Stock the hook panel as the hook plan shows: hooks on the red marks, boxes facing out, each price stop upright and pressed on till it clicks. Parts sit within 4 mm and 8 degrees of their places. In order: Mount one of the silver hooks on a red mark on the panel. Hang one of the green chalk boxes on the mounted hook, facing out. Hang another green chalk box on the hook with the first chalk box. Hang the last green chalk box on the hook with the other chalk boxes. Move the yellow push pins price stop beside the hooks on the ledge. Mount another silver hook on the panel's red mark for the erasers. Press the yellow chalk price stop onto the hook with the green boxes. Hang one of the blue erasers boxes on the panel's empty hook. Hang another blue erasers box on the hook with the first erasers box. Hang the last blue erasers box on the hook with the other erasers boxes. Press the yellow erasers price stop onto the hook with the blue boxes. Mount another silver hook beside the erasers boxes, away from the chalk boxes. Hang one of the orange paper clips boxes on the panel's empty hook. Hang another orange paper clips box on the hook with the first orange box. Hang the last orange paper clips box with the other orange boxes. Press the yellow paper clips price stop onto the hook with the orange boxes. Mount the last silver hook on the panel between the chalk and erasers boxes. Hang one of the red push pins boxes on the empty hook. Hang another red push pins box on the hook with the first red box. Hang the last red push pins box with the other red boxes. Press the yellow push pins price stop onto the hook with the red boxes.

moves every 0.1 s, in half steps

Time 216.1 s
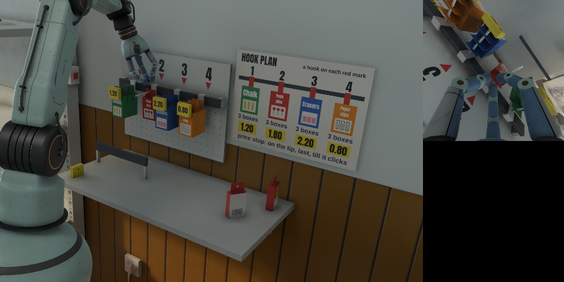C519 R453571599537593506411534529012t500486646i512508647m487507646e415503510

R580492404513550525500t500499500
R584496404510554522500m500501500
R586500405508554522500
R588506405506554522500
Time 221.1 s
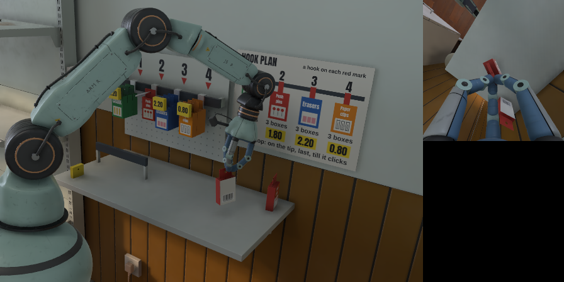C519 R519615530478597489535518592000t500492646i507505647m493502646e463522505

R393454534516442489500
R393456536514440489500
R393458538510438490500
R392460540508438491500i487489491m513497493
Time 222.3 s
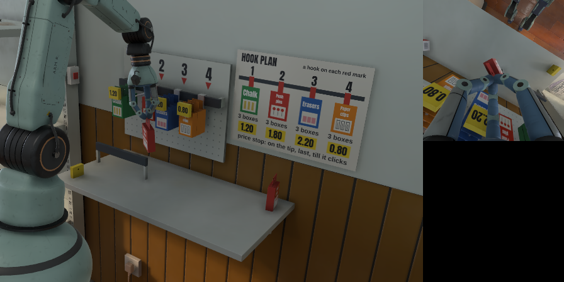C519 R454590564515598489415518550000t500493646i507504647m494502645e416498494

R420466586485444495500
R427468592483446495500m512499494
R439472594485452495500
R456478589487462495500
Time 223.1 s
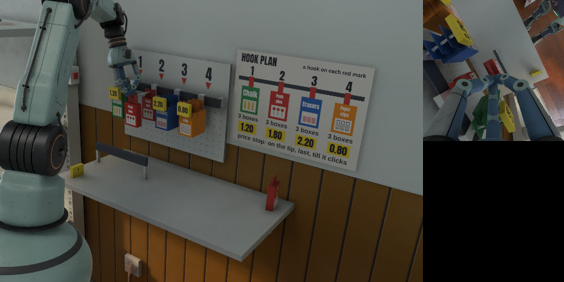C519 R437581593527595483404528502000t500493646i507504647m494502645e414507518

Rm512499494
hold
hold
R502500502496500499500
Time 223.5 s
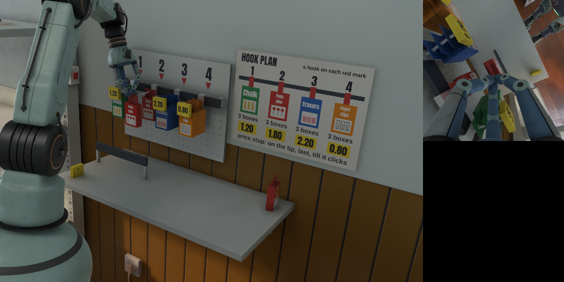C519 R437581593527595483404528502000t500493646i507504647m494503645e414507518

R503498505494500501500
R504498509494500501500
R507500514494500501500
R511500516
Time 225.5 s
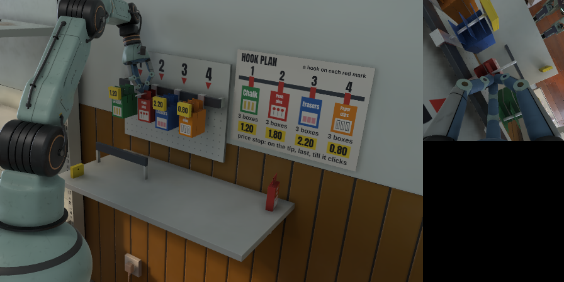C519 R446581607527594478404528500000t500492646i508505647m493503646e417519535

Rt500497500i502501500m498502500
Rt500496499i504502499m496503499
hold
hold
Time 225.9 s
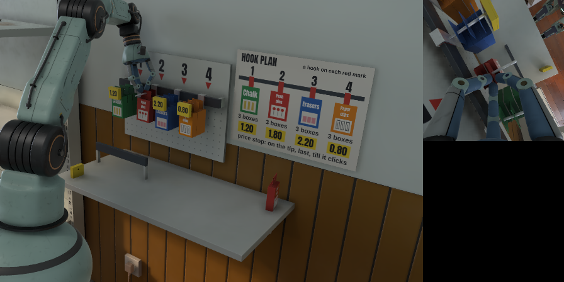C519 R446581607527594478404528500008t500488645i512506647m490505645e417519535

Rt500498501i502501500m498501501
Rt500498501m498501501
R498490502t500498501
R493476503m499501501
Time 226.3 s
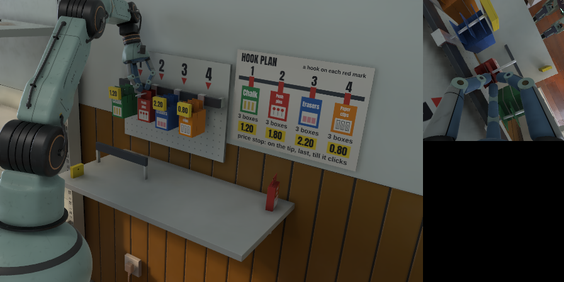C519 R446579607527594478404528500012t500486646i513507647m488506646e417519535

R496462497502500500500
R505454487504502501500
R542460463510508502500
R583474441516512503500
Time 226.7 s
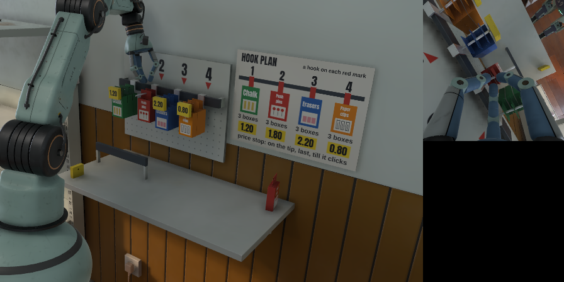C519 R451571602525595482404527505012t500486646i513507647m488507647e418516530

R606486429517512505500
R612494426517514505500
R612500428518514503500i499500500
R612504430518512503500
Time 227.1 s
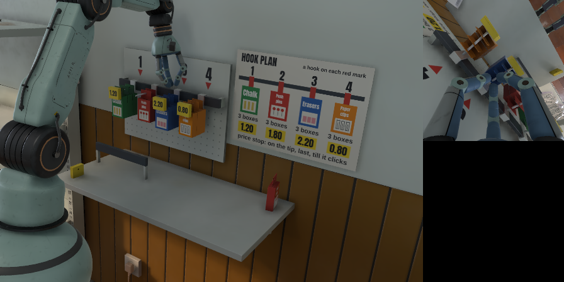C519 R475570587520598493404521518012t500486646i513507647m488507647e425507514

R612510430518512503500
R610516430516512503500
R608526429516510503500
R608536429516510503500
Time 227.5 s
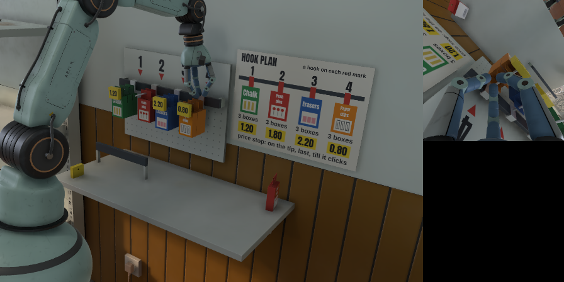C519 R499575572517598504405515528012t500486646i512507647m488507647e430504506

R603546431514508503500
R601556432514506503500
R598562436514506503500
R594568435514506503500
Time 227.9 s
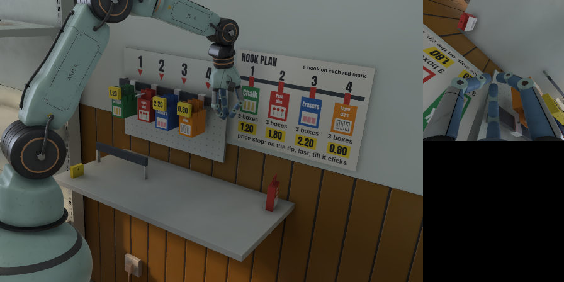C519 R521587558514598513406509534012t500486646i512507647m488507647e440507503

R592572437514504501500
R590574436514504501500
R587576440514504501500
R587578442514502501500
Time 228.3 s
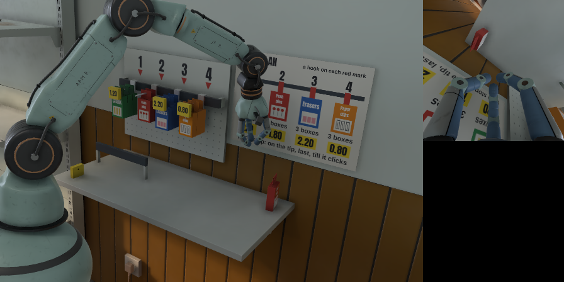C519 R540603544513596523407503537012t500486646i512507647m488507647e454513500

R582576447512502500500
R570570455510502500500
R548554473508502500500
R527536487
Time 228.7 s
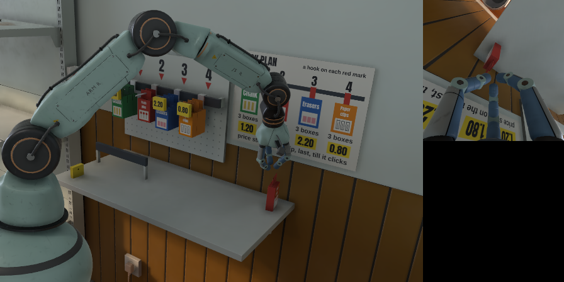C519 R554616536512595530408500538012t500486646i512507647m488507647e468523497

R511518494502500498500
R504508499
hold
R500500502
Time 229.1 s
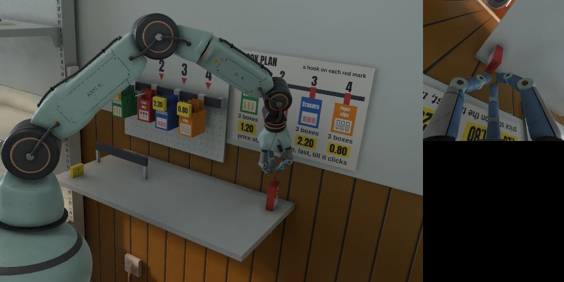C519 R555618536513594531408500538012t500486646i512507647m488507647e469525497

hold
hold
R500510502t500497500i502501500m498501500
R502522502500502498500
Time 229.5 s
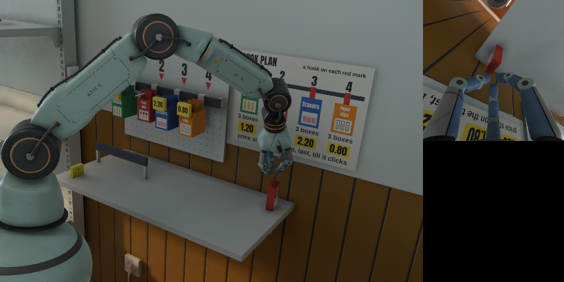C519 R555619536513594531408500538014t500485646i513507647m487507647e469525497

R503530507
R504532509
R503528507
R503518505
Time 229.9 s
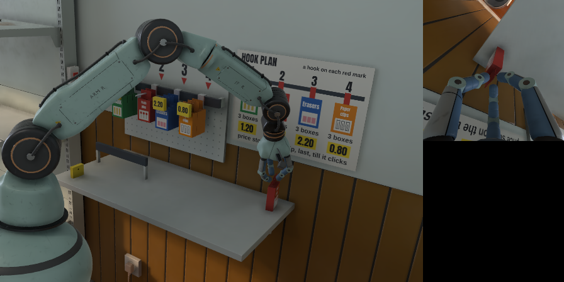C519 R555626538514594531408501539017t500483646i514508647m486508647e471528498

hold
hold
hold
Rt500504500i495497500m505497500
hold
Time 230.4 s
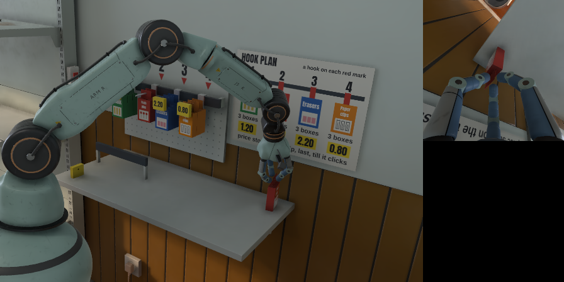C519 R556626538514594531408501539013t500485646i512507647m488507647e472528499

Rt500504501i495497500
Rt500504501i495497500m505497500
Rt500505500i495497500m505497500
Rt500506500i495497500m505497500
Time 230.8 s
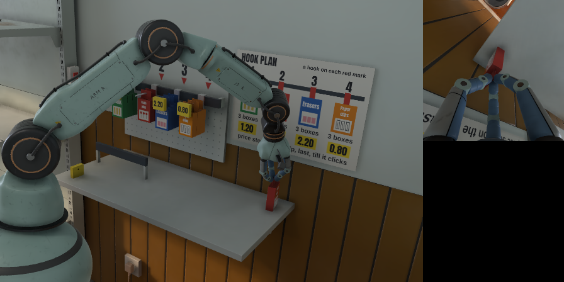C519 R556626538514594531408501539002t500489647i507504648m493504648e472528499

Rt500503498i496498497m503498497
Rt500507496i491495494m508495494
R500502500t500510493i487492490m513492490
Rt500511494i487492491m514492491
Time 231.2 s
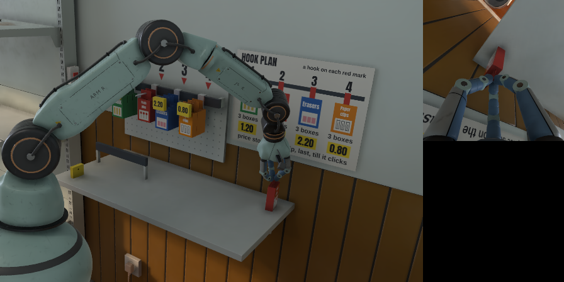C519 R556626538514594531408501539000t500491646i505504646m494504646e472528499

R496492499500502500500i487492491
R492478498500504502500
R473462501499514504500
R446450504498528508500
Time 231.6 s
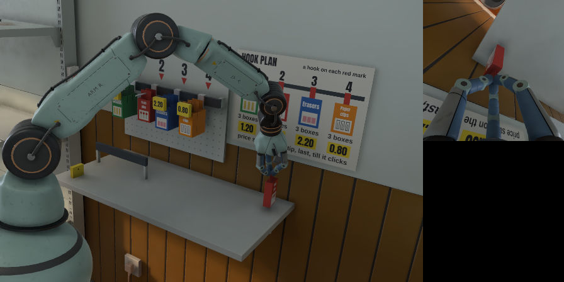C519 R551620538514595529411499546000t500491646i505504646m494503646e469525498

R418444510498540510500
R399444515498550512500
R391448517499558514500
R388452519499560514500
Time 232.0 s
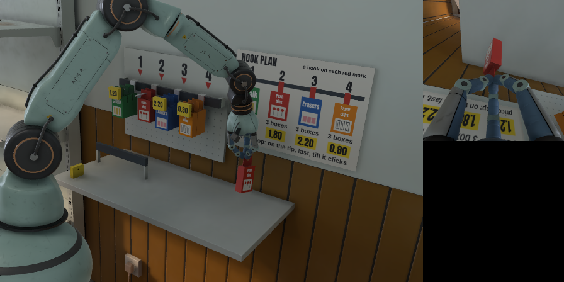C519 R530609541517596523436492576000t500491646i506503646m495503646e451510498

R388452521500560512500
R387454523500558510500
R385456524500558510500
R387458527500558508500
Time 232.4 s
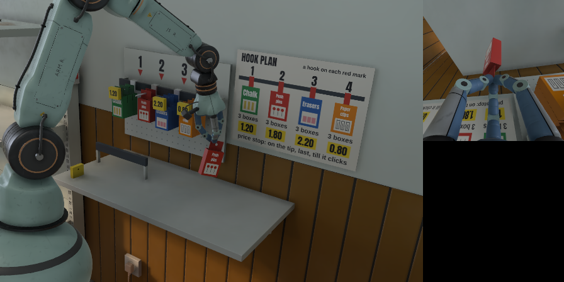C519 R506599545519597516475489596000t500491646i506503646m495503646e430501494

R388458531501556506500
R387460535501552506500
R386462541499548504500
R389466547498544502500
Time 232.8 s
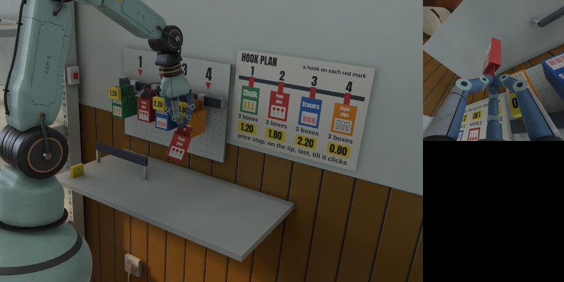C519 R481591553522597509513488598000t500491646i506503646m495503646e416496488

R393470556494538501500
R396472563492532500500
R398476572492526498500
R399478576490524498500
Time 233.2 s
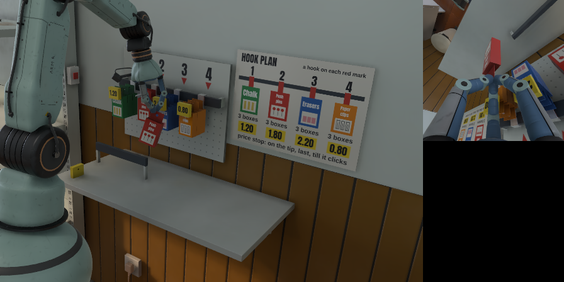C519 R459585567525597499535493593000t500491646i506503646m495503646e414496489

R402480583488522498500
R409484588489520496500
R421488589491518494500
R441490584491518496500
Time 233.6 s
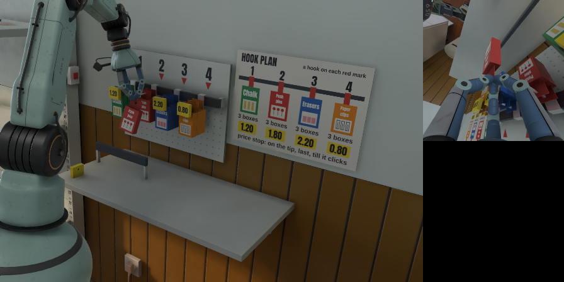C519 R441581584527595487548498587000t500491646i506503646m495503646e414501506

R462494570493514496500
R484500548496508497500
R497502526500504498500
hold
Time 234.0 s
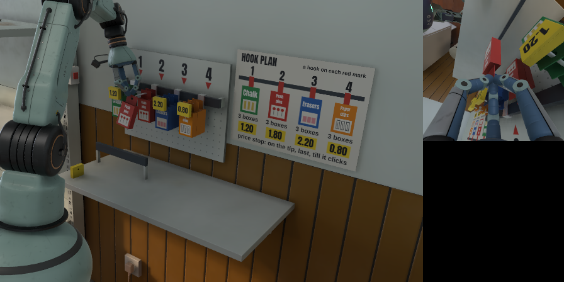C519 R438581593528594483554500584000t500491646i506503646m495503646e414507518

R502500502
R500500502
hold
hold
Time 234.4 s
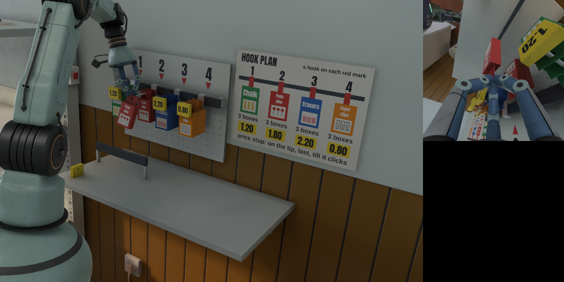C519 R438581593528594483554499584000t500491646i506503646m495503646e413507519

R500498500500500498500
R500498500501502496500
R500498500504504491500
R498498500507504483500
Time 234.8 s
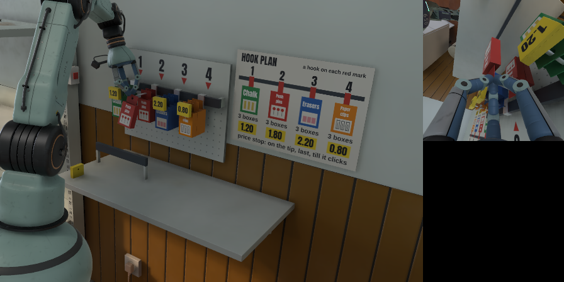C519 R438581594533593484555495583000t500491646i506503646m495503646e413507518

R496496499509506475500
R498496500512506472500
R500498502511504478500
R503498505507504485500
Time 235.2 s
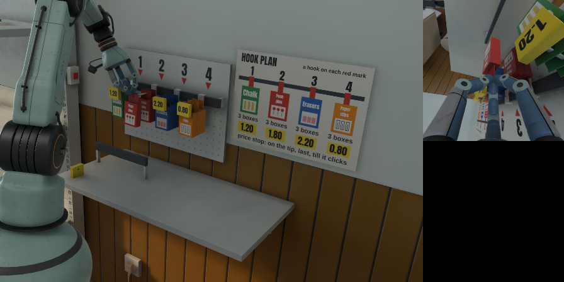C519 R438580594548587489556479580000t500491646i506503646m495503646e410505516

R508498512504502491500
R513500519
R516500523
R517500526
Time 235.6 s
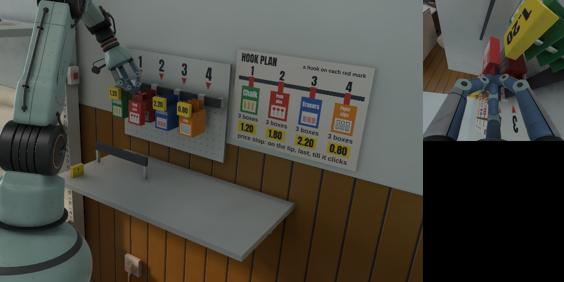C519 R441580598550586490556477580000t500491646i506503646m495503646e410507519

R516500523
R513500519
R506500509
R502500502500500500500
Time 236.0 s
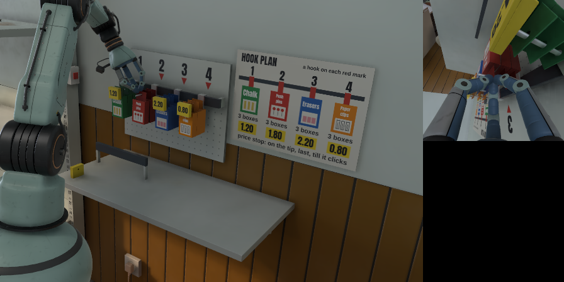C519 R443580601550586490556477580000t500491646i506503646m495503646e411509522

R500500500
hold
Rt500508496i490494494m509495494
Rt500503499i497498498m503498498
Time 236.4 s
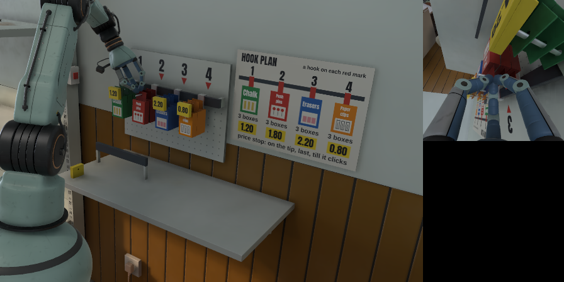C519 R443580601550586490556477580000t500491646i506504646m495503646e411509523

Rt500499500i501500500m499501500
Rt500497500i503501500m497502500
Rt500495500i504502500m496502500
hold
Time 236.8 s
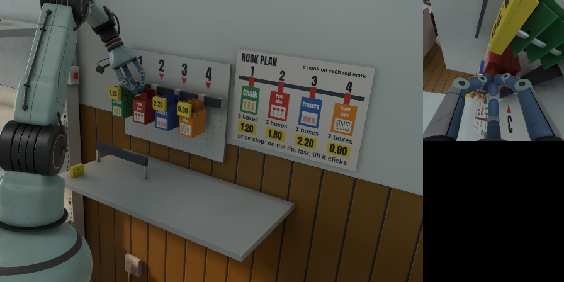C519 R443580601550586490556477580006t500487646i509505646m491505646e411509522

Rt500498500i503502500m497502500
Ri503502500m497502500
R500498500i502501500m498502501
R495490503
R489480504
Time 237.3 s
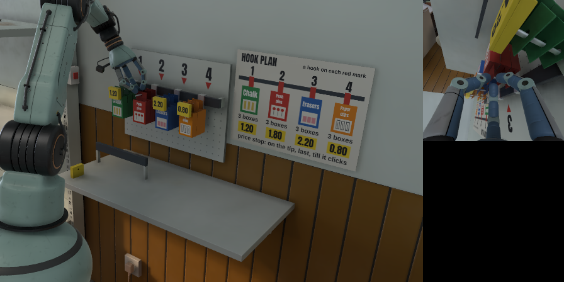C519 R443579601550586490556477580012t500486646i512507646m488507647e411509523

R477470502502504500500
R467468491507510504500
R455486469518526510500
R445510446529542516500
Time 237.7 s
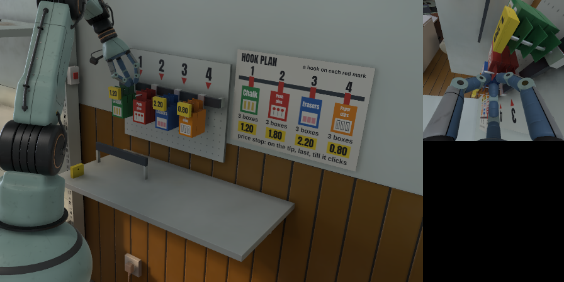C519 R436574599546588491564474572012t500486646i512507646m488507647e409507518

R438534441533552519500
R435552445531556520500
R437568457526556521500
R437578469522556521500m499500500
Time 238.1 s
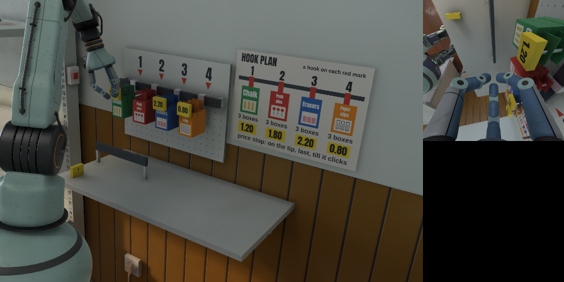C519 R421585588531595497590472534012t500486646i512507646m488507647e409501507

R437586477517554520500
R438590482515554519500
R440594486513554519500
R439596488510554520500
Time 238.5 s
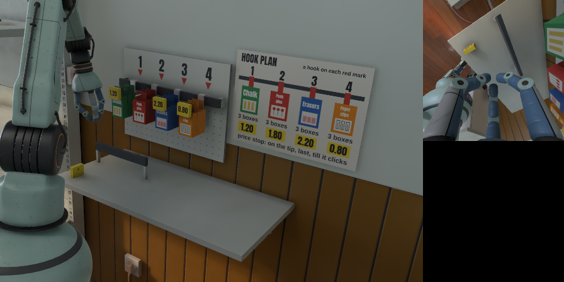C519 R408604584517599499598483493012t500486646i512507646m487507647e408502509

R439596490508552520500
R441596490507550518500
R449586492506544513500
R460572494504536511500
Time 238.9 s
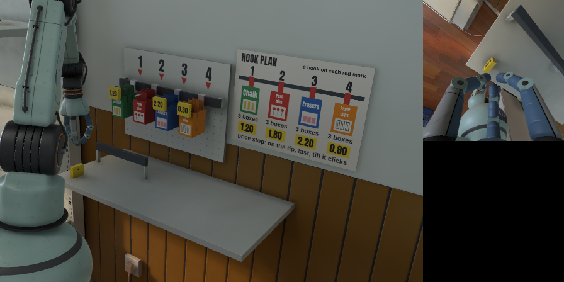C519 R395625582505600500590496457012t500486646i512507646m487507647e405506517

R474548495502524509500
R486530497501512506500
R494514499
hold
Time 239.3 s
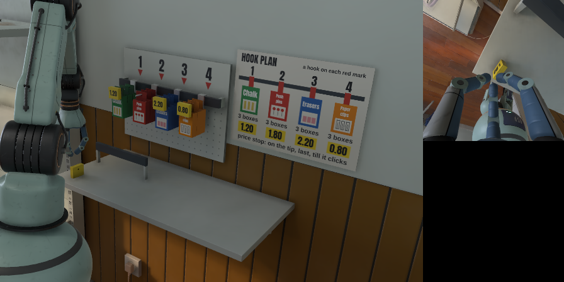C519 R391632581500600500584500446012t500486646i512507646m487507647e404508521

hold
R502508500500502500500t500494500i506503500m495503500
R502516500t500482500i516509500m485509500
R500520502502502500500t500474500i524514500m476514500
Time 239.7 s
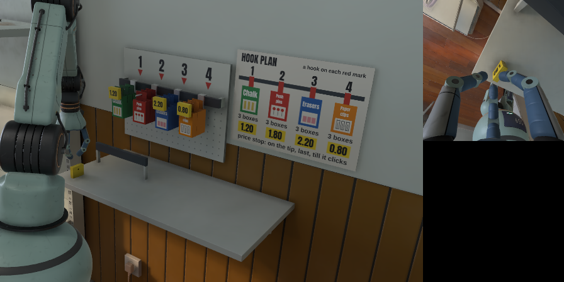C519 R391635581500600500584500446033t500475647i521512646m479512647e404509522

R500518502t500478500
R502518500
R502520500
R500526500500502500500
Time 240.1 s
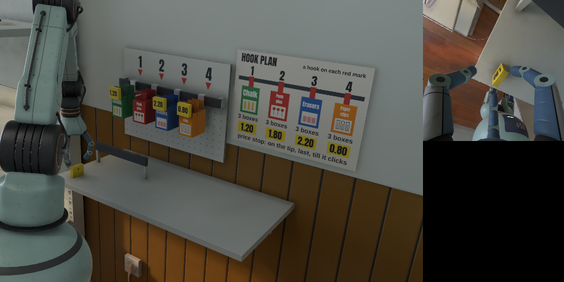C519 R391639581500600501584501445069t500457647i537521646m463522647e404511525

R500530500
R500530500
R500526500
R500516500
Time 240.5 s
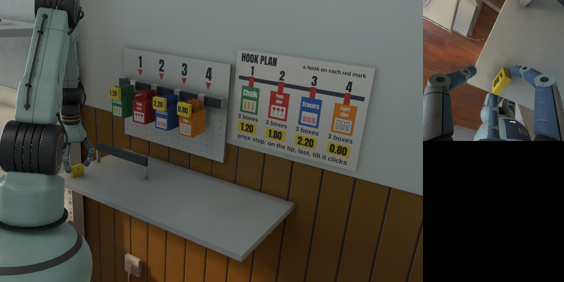C519 R391645581500600501583500444070t500457647i537521646m462522647e404513529

hold
hold
Ri491495500m508495500
Ri492495501m509495501
Ri492495501m509495501
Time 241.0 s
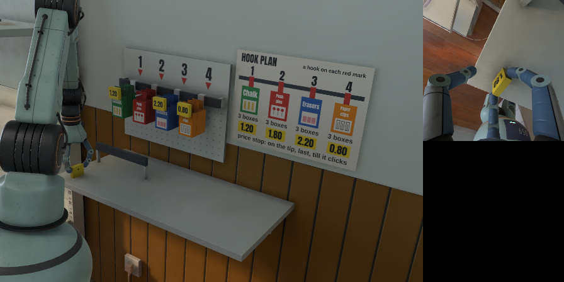C519 R391645582500600501583501444060t500457647i531517647m469518647e404514529

Ri492495500m509495500
Ri491495500m510494499
Ri490496499m511494498
Ri488497499
